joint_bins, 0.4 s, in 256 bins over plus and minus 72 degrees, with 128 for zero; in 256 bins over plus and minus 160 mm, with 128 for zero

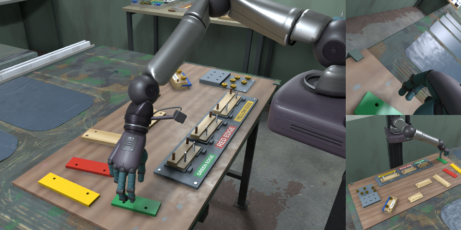R joints -1 80 60 95 -53 28 -41, 344 412 62, 0 0 -100, -37 93 0, 55, tips 15 12 124, 24 82 126, 6 82 125, -10 40 66, -22 39 59. Torso joints 778. Base. Camera -96 808 602, 55 -67 -50, -77 -64 1

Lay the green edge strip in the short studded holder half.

126 135 123 124 126 124 125 147 128 128 128 128 128 128 128 128 128 128 128 128 128 128 128 128 128 128 128
